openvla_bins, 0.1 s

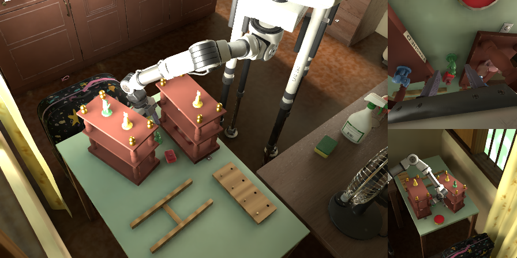R -177 -10 1508, 30 75 59, 56 -64 53, 58. Base. Camera 1276, 5 -61 -79

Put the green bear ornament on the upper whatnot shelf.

130 133 132 128 128 129 134 128 128 128
